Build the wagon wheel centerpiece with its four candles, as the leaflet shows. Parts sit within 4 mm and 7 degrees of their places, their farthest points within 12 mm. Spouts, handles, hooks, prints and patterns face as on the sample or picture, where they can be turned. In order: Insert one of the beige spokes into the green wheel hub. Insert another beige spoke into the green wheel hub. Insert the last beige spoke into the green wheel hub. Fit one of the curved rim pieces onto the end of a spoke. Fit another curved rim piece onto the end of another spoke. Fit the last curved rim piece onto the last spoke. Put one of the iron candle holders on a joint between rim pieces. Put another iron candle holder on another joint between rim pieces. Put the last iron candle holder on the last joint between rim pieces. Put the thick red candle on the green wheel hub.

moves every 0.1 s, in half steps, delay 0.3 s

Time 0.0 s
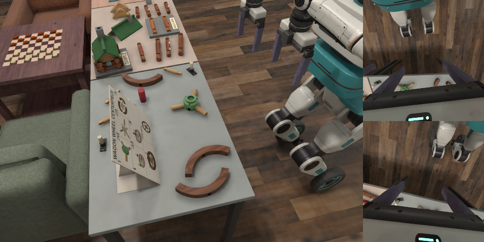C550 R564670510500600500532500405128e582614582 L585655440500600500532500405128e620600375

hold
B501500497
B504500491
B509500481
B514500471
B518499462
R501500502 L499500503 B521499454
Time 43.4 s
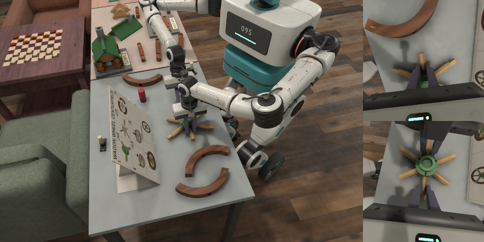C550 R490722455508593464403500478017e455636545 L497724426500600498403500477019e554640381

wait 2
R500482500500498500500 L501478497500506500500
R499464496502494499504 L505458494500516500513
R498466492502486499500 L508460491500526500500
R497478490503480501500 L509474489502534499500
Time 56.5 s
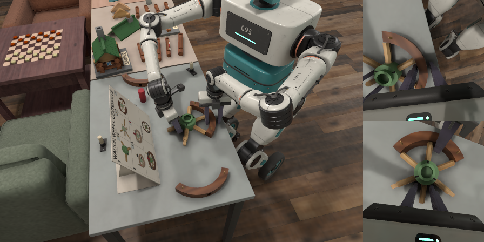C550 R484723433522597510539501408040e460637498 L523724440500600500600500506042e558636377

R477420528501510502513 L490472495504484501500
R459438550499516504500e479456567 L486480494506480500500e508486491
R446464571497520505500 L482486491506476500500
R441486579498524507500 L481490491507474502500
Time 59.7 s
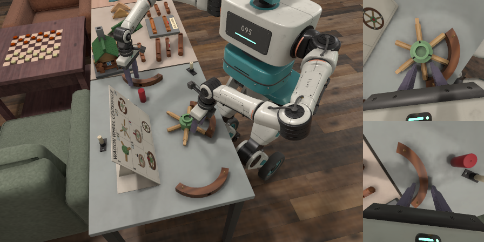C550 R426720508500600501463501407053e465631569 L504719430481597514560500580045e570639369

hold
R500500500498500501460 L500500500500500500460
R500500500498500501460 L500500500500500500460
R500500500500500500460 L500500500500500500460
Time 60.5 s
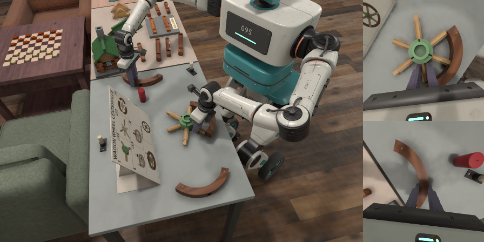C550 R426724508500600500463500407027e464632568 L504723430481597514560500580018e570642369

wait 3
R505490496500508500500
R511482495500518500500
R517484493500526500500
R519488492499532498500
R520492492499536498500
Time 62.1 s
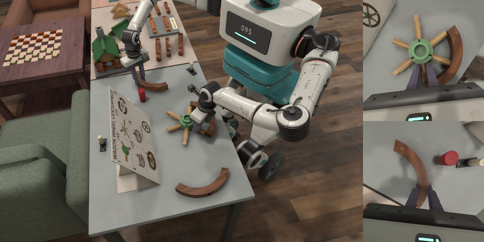C550 R436721504500600500419500442027e465631570 L504723430481597514560500580019e570641369

R520500492499536498500e500500500
R522500491500536500500e497500497
R520498492500536500500e499500498
R520498492499534498500e499500498
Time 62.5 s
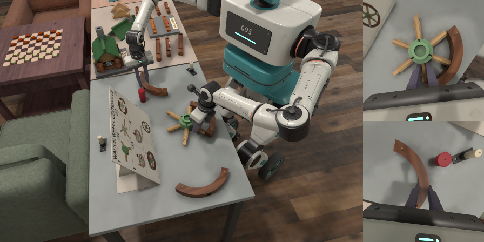C550 R440721502500600500406500466027e465631570 L504723430481597514560500580019e569641369

R520500492499536498500e497500497
R522500491500536500500e497500499
R522498489500536500500e497500497
R522498489500536500500e496500495
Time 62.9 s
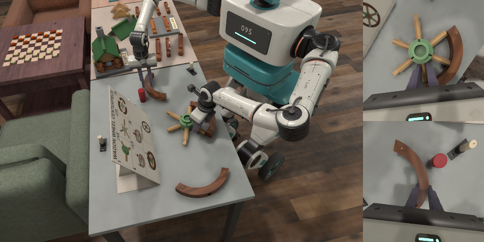C550 R444721501500600500401500490027e465631569 L504723430481597514560500580019e569641369

R521500487500536500500e496500493
R524500484499534498500e495500489
R526500482499534498500
R527500479500536500500
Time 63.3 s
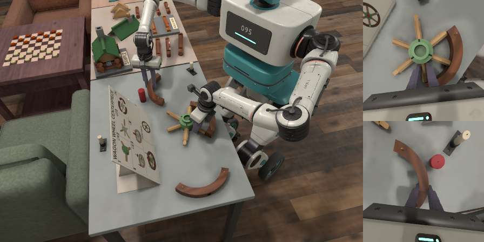C550 R450721498500600500402500521027e464631568 L504724430481597514560500580019e569641369

R528500475500536500500
R529498466500536500500
R531498459498536501500
R537498445498536501500
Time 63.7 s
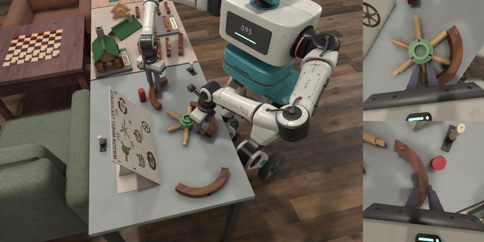C550 R455721494500600500412500547027e463631565 L504724430481597514560500580019e569641369

R543500430499534498500e473498425
R544502419499530498500e474496410
R542504420498526501500
R536508434498522501500
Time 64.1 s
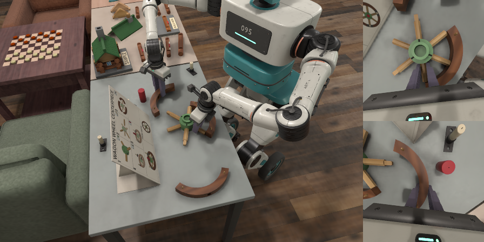C550 R463721483500600500428500569027e459632557 L504724430481597514560500580019e569641369

R527510452498514501500
R513506475497506499500
R504502492
hold
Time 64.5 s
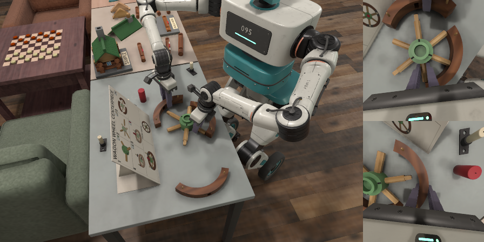C550 R471722468500600501441500581027e454632538 L504724430481597514560500580019e569642369

hold
R500498500501502502500
R502498499
R507500496501502502500
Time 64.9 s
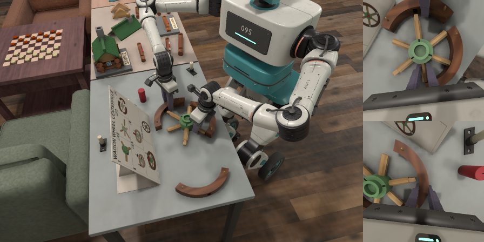C550 R473724465501600500443501582027e454633535 L504723430481597514560500580019e569642369

R514502491 L500500500500500500500
R518502490500502500500
R515500489
R517498486497498499500 L497498503501500502500
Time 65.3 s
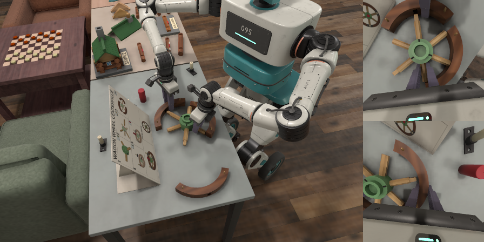C550 R474724464499600500444499583027e454633534 L504723430481597514560500580019e569642369

R521498485497498497500 L492496509501500504500
R528496481494496494500 L487496512504500505500
R531496478494494494500 L483494514504502507500e496494501
R530496480494494495500 L480492517505502509500e498498501
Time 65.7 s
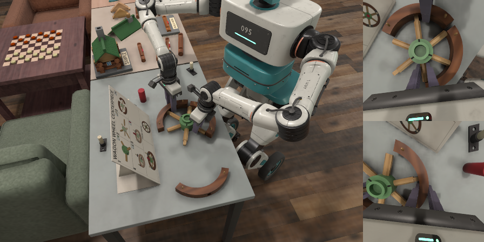C550 R476724463499600501446499584027e454634530 L504723430481597514560500580019e569642369

R530496480 L479492519e498500501
R529496479494494494500 Le497506503
R529496479
hold
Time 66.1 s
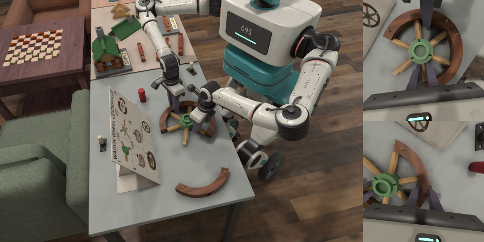C550 R479724460500600500445500584027e454635528 L504724430482597514561500579019e569641370

hold
R520496483494494494500 L484494515504500507500
R514496490495496497500 L490496509504498505500
R506498494497496499500 L495498506501498502500
R499498498498498501500 L501500502500498500500
R496498501
R495498504 L500500500
hold
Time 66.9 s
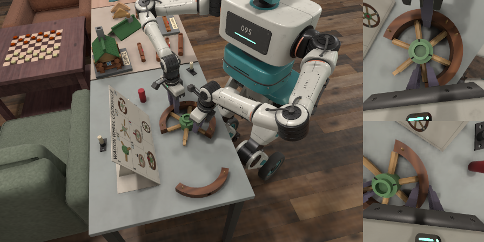C550 R480724460500600501445499584027e454634527 L504724430482597514561500579019e569641370

R497498503501500502500
hold
hold
R497500503503500501515 L500500500500500500522
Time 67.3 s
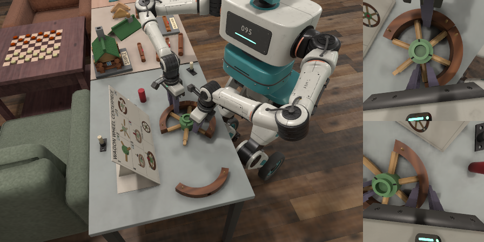C550 R479724460500600500444500583027e454634528 L504724430482597514560500580019e569641370

hold
R497500503500500500500
hold
hold
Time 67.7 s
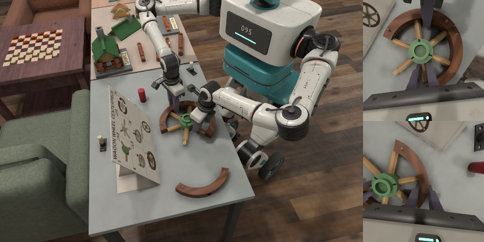C550 R479724460499600500444499583027e454634527 L504724430482597514560500580019e569641370

hold
hold
hold
R502482499 L501472496500498500500
R503464497501496502503 L503448489499494498513
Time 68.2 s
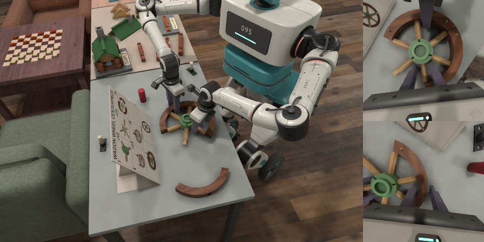C550 R479724461500600500444499583042e454634528 L504724430481597514560500580041e569641370

R505462496499490503500 L506456467497482497500
R509470495497484503500 L514478443496470495500
R514480491495480504500e500482494 L515488433498464494500e520492492
R517486488495476506500 L515494433498462494500e533482484
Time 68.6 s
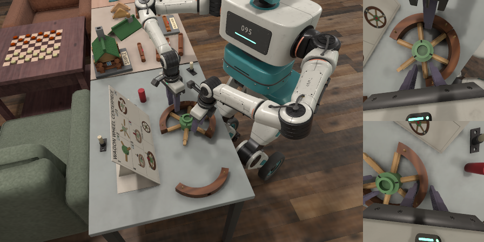C550 R479719460498600500443499582042e453633528 L505717428482598513557500582041e570638369

R517492488495474506500 L516496430498462494500e533488486
R517494488495474504500 L515496433498464494500e533490486
R517494488495474504500 L515498435498464494500
R517492488495474504500 L515496435498464494500
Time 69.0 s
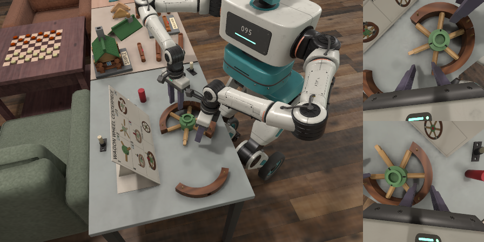C550 R482715458495600496430499571045e454629527 L508714414483598506533500595054e577634365

R517492488495476504500 L517494432498464492500
R517496488495476504500 L517496432500464492500
R517496488492476502500 L515496435500464494500
R517494488492476502500 L515496435500464494500
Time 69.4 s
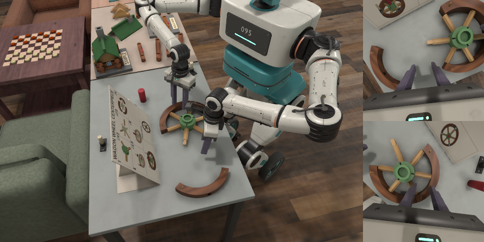C550 R486713456493599492419499558045e454629525 L511713401486599501509500600054e584633362

R516494491494476502500 L516496436500464494500
R517496488494476502500 L516496436500464494500
R517496488494478502500 L515496439503466495500
R516496491494478502500 L515496441503466495500
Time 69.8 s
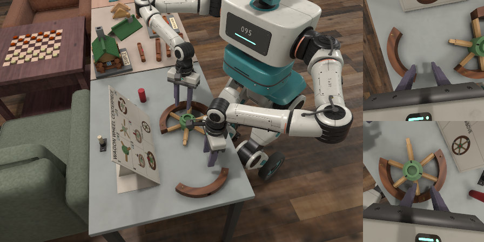C550 R490712453493599485408500540045e454628524 L515712384492600498477500597054e589632361

R516498491494480500500 L514500443503468495500
R514502491494482500500e501494497 L513500446503470495500
R512504492496484501500e500494494 L511504455501476496500
R508504493496488501500e499502498 L509508468499482498500
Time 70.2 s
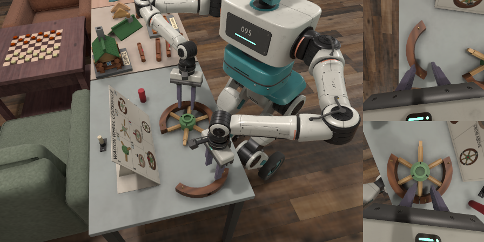C550 R494711451495598480403500523045e454628524 L518712370497600499452500588054e593632360

R505504496497494499500 L504508484499490498500
L500502494
R500500500500500500500 L500500500500500500500
hold
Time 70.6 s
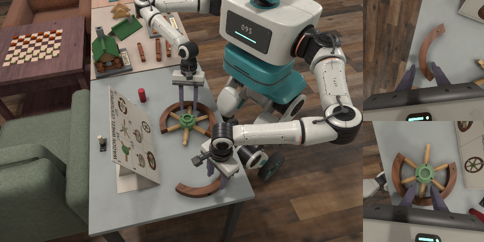C550 R496712449497597476401500513045e454628523 L520713362500600500438500578054e594632360

hold
hold
R499514498 L498514501
R499530498 L498530501
R500538500 L500538500
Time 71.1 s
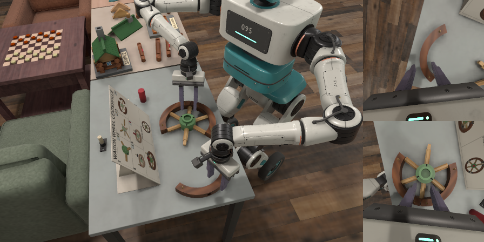C550 R496712449497597476401500512045e454628524 L520713361500600500438500578054e594632360

R501538502 L499538498
R500536500 L500534500
R500530500 L500530500
R500516500 L500516500
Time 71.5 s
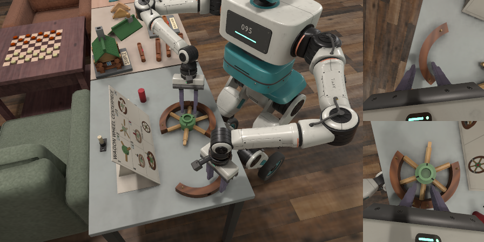C550 R496717449497597476401500512045e454632523 L520718361500600500438500578054e593634360

R500504500 L500506500
L500500500
R500500500500500500460 L500500500500500500460
R498500501500500500460 L500500500500500500460
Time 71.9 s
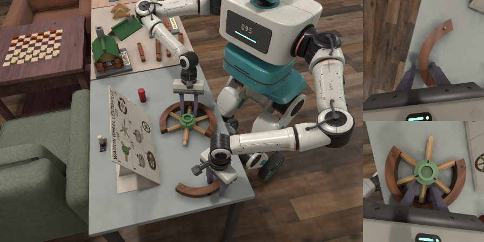C550 R496723449497597476401500512045e454635522 L520724361500600500438500578054e592637360

R500500500500500500460 L500500500500500500460
R500500500
L500500500500500500460
R500500500500500500474 L500500500500500500470
hold
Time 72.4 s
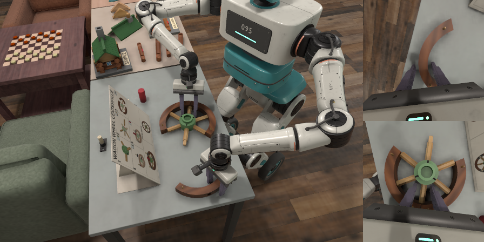C550 R496723449497597476401500512037e454636522 L520724361500600500438500578041e592637360

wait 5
L489488520500506500500
L476480545500514500500
L462482568500524500500
L455490585500530500500
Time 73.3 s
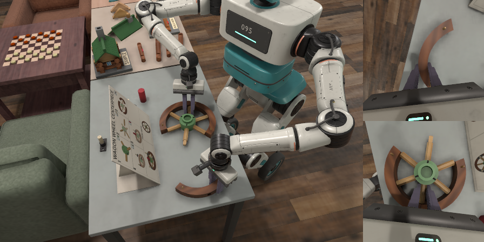C550 R496723449497597476401500512018e454636522 L520724362500600500438500578027e592637360

L449496593500532500500
L452500594501532502500
L454504589501530502500e437502528
L456504583501528502500e442498528
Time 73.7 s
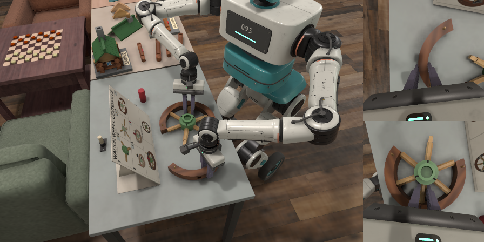C550 R496723449497597476401500512018e454636522 L511721378500600500454500589027e584636362

L466508567501522502500
L477512549501516502500
L487506527
hold
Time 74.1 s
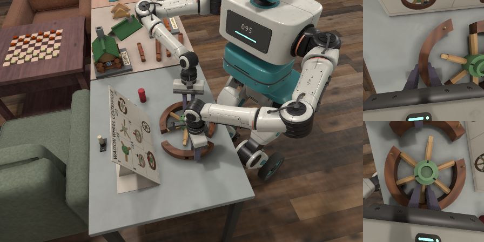C550 R496723449497597476401500512018e454635522 L501722397500600499475500597027e570636369

L500500500502500499500
L500500500
hold
hold
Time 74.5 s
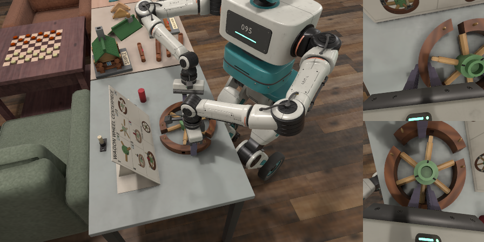C550 R496723449497597476401500512018e454636522 L499723402499600500480500598027e566638371

L500500508
L501502516
L500502521
L501500523501502502500
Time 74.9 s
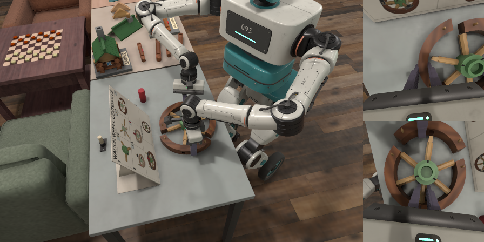C550 R496723449497597476401500512018e454636522 L499724402500600500480500598027e565638372

R500498494498500501500 L503498524503502501500
R498496488496500501500 L503498530506502500500
R497494482494500500500 L504500541508506500500
R495492478492498500500 L504498547508508500500
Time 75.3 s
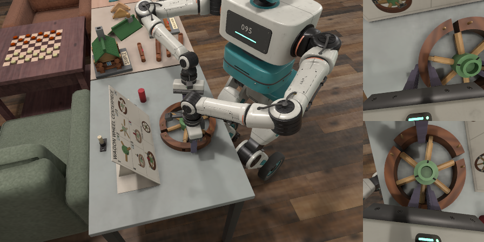C550 R496723449497597476401500512018e454636522 L499724406499600499480500598027e564638372

R494492473490498501500 L503498543508506500500
R493490471488500502500 L503498545510506499500
R494490468 L501500546
L501500546
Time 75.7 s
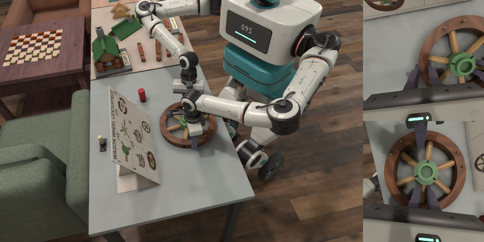C550 R496723449497597476401500512018e454636522 L500724410500600500480500598027e563639373

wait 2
R495492476492500500500 L502500533509506501500
R497494484494500500500e501492496 L500498521506504500500
R500498492498500501500e499494496 L499498511503502501500
R501498497500500500500e499498498 L499498503501502502500
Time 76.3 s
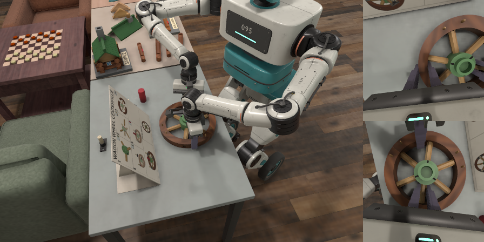C550 R496723449497597476401500512018e454636522 L500724411500600500480500598027e563639373

R502500499 L497498499
L499498496
hold
hold
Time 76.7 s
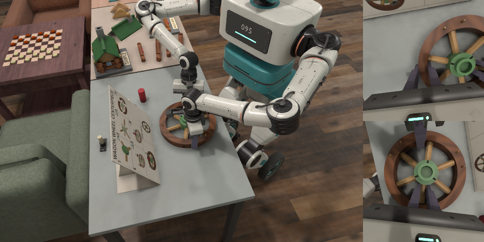C550 R496723449497597476401500512018e454635522 L500724411500600500480500598027e563638373

R500500500500498500522 L499498496498500501512
hold
hold
hold
hold
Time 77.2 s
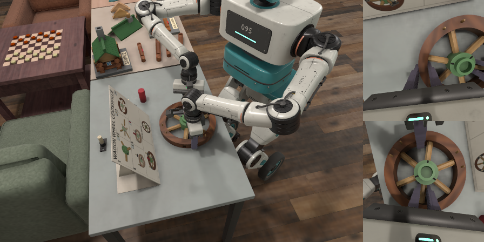C550 R496723449497597476401500513018e454635522 L500724410500600500481500598027e563638373

hold
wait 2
R497476505 L500482500
R492452515498496501500 L500462500
R480446536496488499500 L497450497
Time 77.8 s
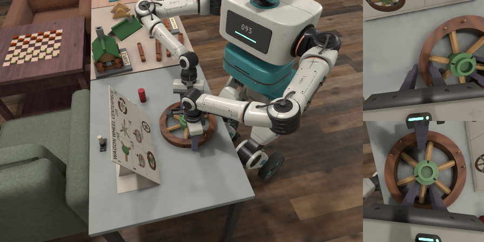C550 R496723449497597476401500512040e454635522 L500724410499600499480500598039e563638373

R466452559494482500503 L495446489
R458462574492476500500 L492442480
R456476581491474499500 L487440473
R454488583491474499500 L481448460
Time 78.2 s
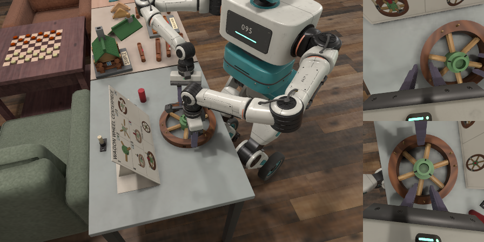C550 R493714455499596474400500506040e453630530 L499715409499600499480500598039e564635372

R458492586489472499500 L476458449
R469492591489470499500 L472462444
R481492594491470499500 L472462444
R496492595491468497500 L476466449
